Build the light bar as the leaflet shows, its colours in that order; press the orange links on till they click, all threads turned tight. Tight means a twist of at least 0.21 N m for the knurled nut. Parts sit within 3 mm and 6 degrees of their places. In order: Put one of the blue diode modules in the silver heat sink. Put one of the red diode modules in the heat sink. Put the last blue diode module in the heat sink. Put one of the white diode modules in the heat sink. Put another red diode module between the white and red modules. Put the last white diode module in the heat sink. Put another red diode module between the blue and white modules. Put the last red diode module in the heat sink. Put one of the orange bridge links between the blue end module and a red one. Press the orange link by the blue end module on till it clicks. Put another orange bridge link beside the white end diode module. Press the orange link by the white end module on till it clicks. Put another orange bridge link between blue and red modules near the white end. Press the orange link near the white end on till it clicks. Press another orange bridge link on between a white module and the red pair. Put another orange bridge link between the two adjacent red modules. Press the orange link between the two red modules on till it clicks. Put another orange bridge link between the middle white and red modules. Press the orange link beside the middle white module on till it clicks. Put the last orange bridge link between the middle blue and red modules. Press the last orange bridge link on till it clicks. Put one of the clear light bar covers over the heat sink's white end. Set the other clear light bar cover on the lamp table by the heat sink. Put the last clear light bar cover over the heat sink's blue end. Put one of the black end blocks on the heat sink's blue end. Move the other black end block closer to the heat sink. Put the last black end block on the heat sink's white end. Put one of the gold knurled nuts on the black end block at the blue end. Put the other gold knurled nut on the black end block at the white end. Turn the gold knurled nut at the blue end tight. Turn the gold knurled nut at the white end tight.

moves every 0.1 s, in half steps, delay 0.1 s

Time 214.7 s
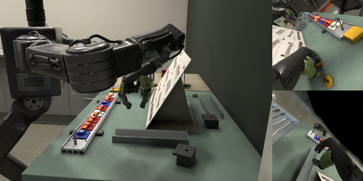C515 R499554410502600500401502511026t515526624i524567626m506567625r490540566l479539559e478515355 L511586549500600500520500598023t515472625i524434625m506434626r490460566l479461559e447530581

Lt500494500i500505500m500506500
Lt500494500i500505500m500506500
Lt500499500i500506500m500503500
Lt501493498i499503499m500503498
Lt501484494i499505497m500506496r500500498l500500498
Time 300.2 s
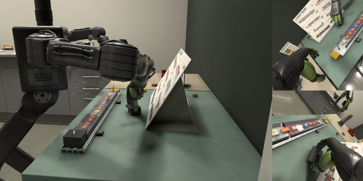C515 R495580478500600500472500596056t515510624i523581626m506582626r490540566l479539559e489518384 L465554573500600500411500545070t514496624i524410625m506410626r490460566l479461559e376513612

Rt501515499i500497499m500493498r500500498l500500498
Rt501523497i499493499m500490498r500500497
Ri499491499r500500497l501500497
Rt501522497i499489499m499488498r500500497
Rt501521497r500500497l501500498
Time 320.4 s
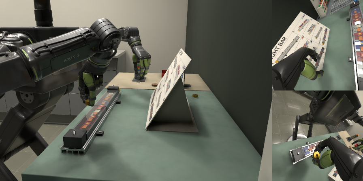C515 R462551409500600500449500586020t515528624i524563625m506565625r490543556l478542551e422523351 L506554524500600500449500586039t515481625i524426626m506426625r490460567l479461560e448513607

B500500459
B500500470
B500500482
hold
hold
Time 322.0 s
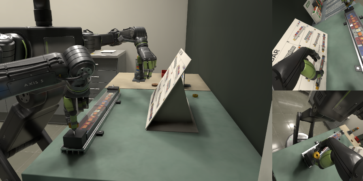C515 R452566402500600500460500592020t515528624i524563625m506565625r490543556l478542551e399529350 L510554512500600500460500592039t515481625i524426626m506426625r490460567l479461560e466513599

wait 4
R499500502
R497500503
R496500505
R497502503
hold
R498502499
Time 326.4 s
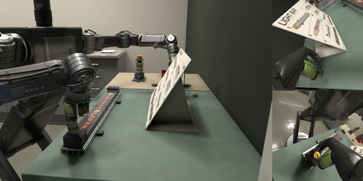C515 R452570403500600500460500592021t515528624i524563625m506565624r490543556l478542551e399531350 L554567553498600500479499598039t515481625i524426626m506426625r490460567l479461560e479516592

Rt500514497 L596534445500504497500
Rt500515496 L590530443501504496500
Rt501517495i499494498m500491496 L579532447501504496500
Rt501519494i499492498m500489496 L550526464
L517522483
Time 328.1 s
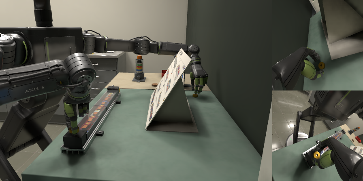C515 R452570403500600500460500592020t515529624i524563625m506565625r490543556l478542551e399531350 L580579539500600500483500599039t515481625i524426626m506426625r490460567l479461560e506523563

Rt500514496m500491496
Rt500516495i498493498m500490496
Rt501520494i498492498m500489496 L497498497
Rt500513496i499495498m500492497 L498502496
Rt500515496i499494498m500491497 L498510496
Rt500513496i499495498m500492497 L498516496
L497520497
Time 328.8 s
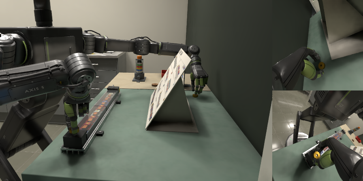C515 R452570403500600500460500592021t515528624i524563625m506565625r490543556l478542551e399531350 L580581538500600500483500599039t515481625i524426626m506426625r490460567l479461560e507523562

Rt500515496i499494499m499491497 L497520497
Rt500517495i499493498m499490496 L498516499
Rt501520494i499492498m499489496 L498512499
L497506497
hold
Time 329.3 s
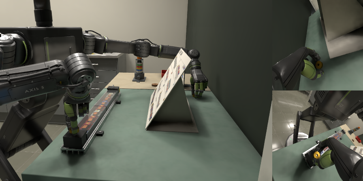C515 R452570403500600500460500592020t515528624i524563625m506565625r490543556l478542551e399531350 L580586538500600500483500599039t515481625i524426626m506426625r490460567l479461560e507526560

Rt500513496i499495498m500492497 Lt500499500
hold
Lt500498500
L497498500t500494500i500506500m500504500
L497494500497500500500
L499494502t500495500i500506500m500504500
Rt500514496 L499494502t500495500i500506500m500504500
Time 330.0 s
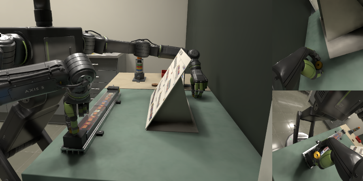C515 R452570403500600500460500592021t515528624i524563625m506565625r490543556l478542551e399531350 L580586538500600500483500599032t515477625i524431626m506429625r490460567l479461560e507526560

Rt500516495i499493498m500490496 Lt500496500i500506500m500504500
Rt500518494i498492498 Lt500495500i500506500m500504500
Rt500519494m500489496 Lt500500499i500501499m500504500
Rt500513497i499495499m500492498 Lt500498499i499502499m500500501
Rt500515496i499494498m500491497 Lt501490498i499506499m500503499r500500498l500500499
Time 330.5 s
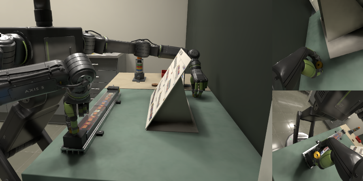C515 R452570403500600500460500592020t515529624i524563625m506565625r490543556l478542551e399531350 L580586538500600499483501599023t515474625i524436626m506434625r490460567l479461560e507526560

Rt500517495i499493498m500490496 Lt502481495i499510498m500506497r500500497l500500497
Rt500519494i499492497m500489496 Lt502476493i498513496m500510495r500500497
Lt502478493r500500497l501500497
Lt502478493m499510496r500500497
Lr500500497l501499498
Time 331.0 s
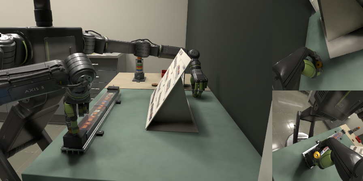C515 R452570403500600500460500592020t515528624i524563625m506565625r490543556l478542551e399531350 L580586538500600499483501599020t515472624i524438626m507435625r490460564l479461557e507526560

Lr500500497l500500498
Rt500510497i499496499m500494498 L496488499
Rt501500500i500500501m500499500 L496474499r500499497l500500498
Rt500498500i500502500m500502500 L496448502
Rt500496500i500504500m500504500 L495416503e495458517
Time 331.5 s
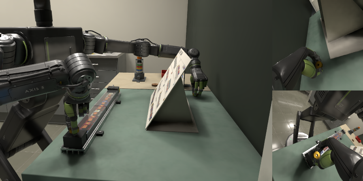C515 R452570403500600500461500592022t515528624i524563625m507565625r490543556l478542551e399531350 L580583538500600499483501599020t515472624i524438626m506435625r490460559l479460553e507525561

R497496497t499493500i500508500m500508500r500499502l500499501 L486394509r500499498l500499499
R497488497i500509500m500508500r500500504l501497503 L479388518503500500500
R497480500t500496500m500504500r500499503l500499504 L464394535
R497478500i499502500r500498506l500499503 L447408552r499499499l500499499
R497470500l501499505 L432434565
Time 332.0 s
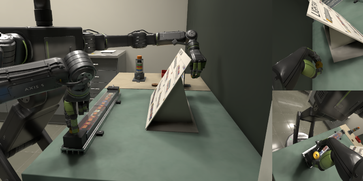C515 R452568402500600500461500592038t515520624i524573625m507574625r490542559l478540553e399530350 L576557543500600500483500599020t515472624i524438626m506435625r490459556l478459552e502514571

R497454500r500500503 L421462575
R499452502r500500502l501500504 L410484570
R499466502r500500502 L399494552500502500500
R497482497 L394496518
L395496474502500501500
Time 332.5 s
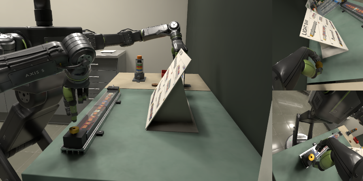C515 R452558403500600500460500592039t515520624i523573625m507574625r490541565l479539559e401527350 L553548561500600500483500599020t515472624i524438626m506435625r490458556l478458551e481514591

R498498496 L405498438e430508534
Re502502501 L416500416500500500500e452512522
L427500407
L436502409
L447510430
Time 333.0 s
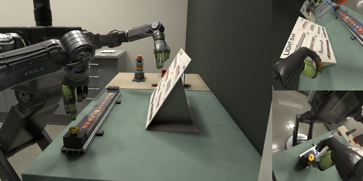C515 R452557402500600500460500592039t515520624i523573625m507574625r490541566l479539560e401527350 L529548544501600500483500599020t515472624i524438626m506435625r490458556l478458551e464516600

L467514455
L483512477
hold
hold
hold
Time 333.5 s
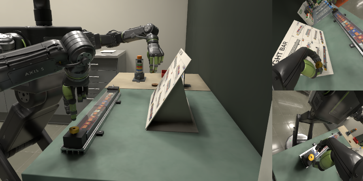C515 R452558402500600500460500592039t515520624i523573625m507574625r490541566l479539560e401527350 L521551533500600500483500599020t515472624i524438626m506435625r490458556l478458551e462516601

L498498499
hold
L500500497
hold
hold
hold
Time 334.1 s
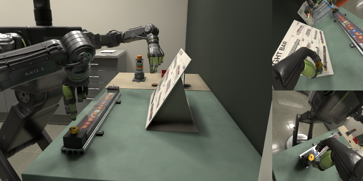C515 R452558402500600500460500592039t515520624i523573625m507574625r490541566l479539560e401527350 L521551533500600500483500599020t515472624i524438626m506435625r490458556l478458551e462516601

Lt501478493r500499500 B497500502
B489498509
B476495519
B464493528
B455491535
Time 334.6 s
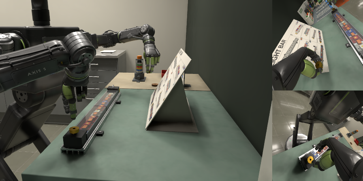C515 R449558406499600500457500590039t515520624i523573625m507574625r490541566l479539560e400527351 L513552540499600500480500598020t514472624i524438626m506435625r490457556l478458551e453516604

B448489541
B443488545
B441488547
B442488547
B445488544
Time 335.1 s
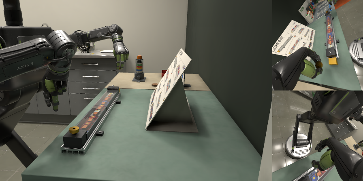C515 R431558420500600500444500583039t515520624i523573625m507574625r490541566l479539560e391527358 L475551562500600500465500594020t514472624i524438626m506435625r490457556l478458551e404516616

B451489539
B459491532
B469494524
B480497516
hold
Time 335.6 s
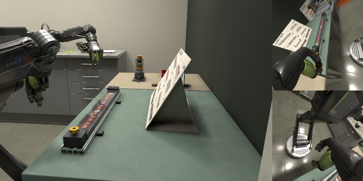C515 R412557430500600500432500574039t515520624i523573625m507574625r490541566l479539560e383527364 L435551577501600500452500588020t514472624i524438626m506435625r490457556l478458551e360516621

hold
hold
hold
hold
hold
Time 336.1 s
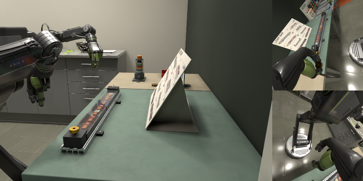C515 R414558431500600500432500573039t515520624i523573625m507574625r490541566l479539560e383527364 L436552577500600500452500587020t514472624i524438626m506435625r490457556l478458551e357516621

hold
hold
hold
L504490493500494500500
L510482485500486500500
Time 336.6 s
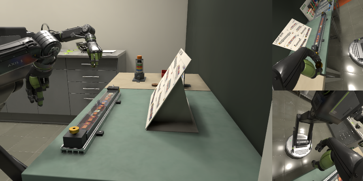C515 R413558431500600500432500573039t515520624i523573625m507574625r490541566l479539560e383527364 L435551577500600500451500587020t514472624i524438626m506435625r490457556l478458551e357516621

L525482466500474500500
L539488449500462500500
L546492445501452498500
L547496443500446497500t503478493
L546498445498444499500
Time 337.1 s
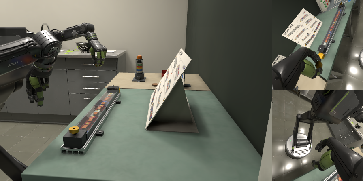C515 R413558431500600500432500573039t515520624i523573625m507574625r490541566l479539560e383527364 L445548566500600501425499566020t514472624i524438626m506435625r490457556l478458551e364514621

L543498448498442499500
L542498449498442499500
L542502449498442499500
L542508449500442497500
L540514448500442497500e594488460
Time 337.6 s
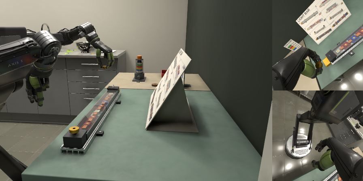C515 R413558431500600500432500573039t515520624i523573625m507574625r490541566l479539560e383527364 L458550552500600500402500518020t514472624i524438626m506435625r490457556l478458551e384513617

L538526451498444499500e593494451
L535538457498444499500e590502443
L525554469498450499500
L516560479498458499500
L506550490498474499500
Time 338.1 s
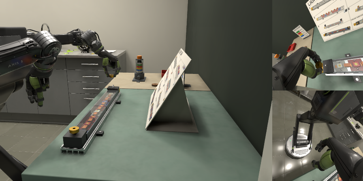C515 R413558430500600500432500573039t515520624i523573625m507574625r490541566l479539560e383527364 L467561541500600500405500469020t514472624i524438626m506435625r490457556l478458551e408513603

L500534497500490500500
L499516502500496500500
hold
hold
L497496500
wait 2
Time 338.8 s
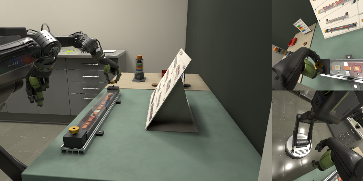C515 R413558430500600500432500573039t515520624i523573625m507574625r490541566l479539560e383527364 L468568540500600500408500460020t514472624i524438626m506435625r490457556l478458551e412517600

hold
L496496502
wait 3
L500498500
L503500500
L503500500
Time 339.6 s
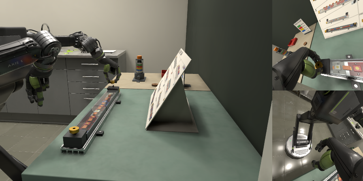C515 R413558431500600500432500573039t515520624i523573625m507574625r490541566l479539560e383527364 L468567541500600500408500460020t514472624i524438626m506435625r490457556l478458551e412517600

L500502500
L498502499
L498502499
L497502500
L497502500
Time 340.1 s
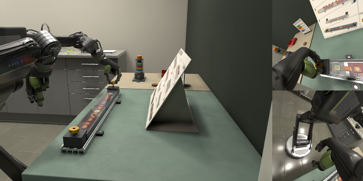C515 R413558431500600500432500573039t515520624i523573625m507574625r490541566l479539560e383527364 L468569540500600500408500460020t514472624i524438626m506435625r490457556l478458551e412517600

L497502500
L499502502
L499502502
L498502499
L498506499
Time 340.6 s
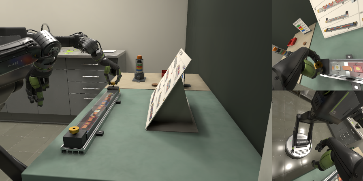C515 R413558430500600500432500573039t515520624i523573625m507574625r490541566l479539560e383527364 L468569541501600500408501460020t514472624i524438626m506435625r490457556l478458551e412517600

L497510500
L497498500
hold
hold
hold
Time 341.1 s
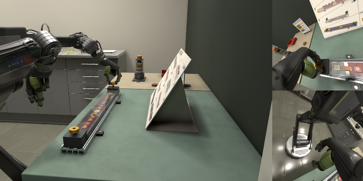C515 R413558430500600500432500573039t515520624i523573625m507574625r490541566l479539560e383527364 L468569540500600500408500460020t514472624i524438625m506435625r490457556l478458551e412518600

hold
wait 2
L497498497
L497500495
L500500494
L503498500
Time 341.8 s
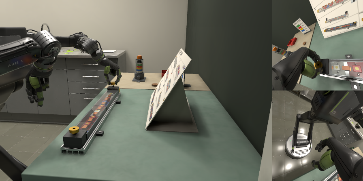C515 R413558431500600500432500573039t515520624i523573625m507574625r490541566l479539560e383527364 L468569540500600500408501460020t514472624i524438625m506435625r490457556l478458551e412518599

L503500503
L502498504
L500498506
L499498507
L496498507
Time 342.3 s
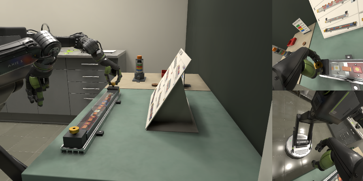C515 R413558430500600500432500573039t515520624i523573625m507574625r490541566l479539560e383527364 L469570540500600500408500461020t515472624i524438625m506436625r490457556l478458551e412518599

L496500507
L495500506
L492500503
L492500501
L492502501
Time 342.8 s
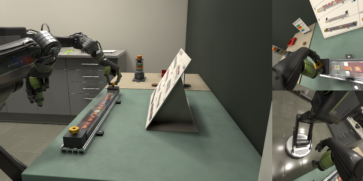C515 R413558430500600500432500573039t515520624i523573625m507574625r490541566l479539560e383527364 L468570541501600500408501461020t516472624i524438626m506436625r490457556l478458551e412518600

L494500498
L495500496
L495500496
L498500496
L500500500
